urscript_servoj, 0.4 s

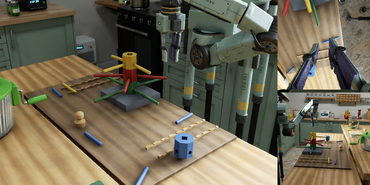R joints -67 113 46 120 45 111 48, 508 -14 250, 0 0 -100, -88 48 0, 23. Torso joints 602. Base. Camera 1437 552 621, -72 -55 -43, -60 80 -1
servoj([-1.1709, 1.9726, 0.8087, 2.0865, 0.7932, 1.9363, 0.8423])
rq_move(207)
set_torso([0.602])
set_base([0.000, 0.000, 0.0000])

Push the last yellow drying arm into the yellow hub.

servoj([-1.0315, 2.0674, 0.8907, 2.0350, 0.7911, 1.8526, 0.7531])
set_base([0.000, 0.000, 0.0001])
